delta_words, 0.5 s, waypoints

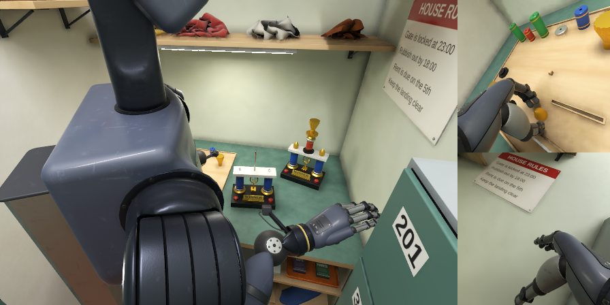R 294 465 379, 81 54 22, 52 -84 14, 96, tips 15 -12 123, 21 106 124, 4 106 125, -13 107 122, -28 104 102. L -188 761 902, 0 100 0, 61 0 -79, 34, tips 15 -22 124, 24 -71 126, 6 -71 125, -10 -40 66, -22 -39 60. Base. Camera 1602, -1 55 83, 100 1 0

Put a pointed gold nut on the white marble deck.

R right 0t500500500i500500500m500500500r500500500l500500500 L down 17 near 1 tipaway 0 close 2t500498500i500503500m500502500r500500500l501500499 B500500500
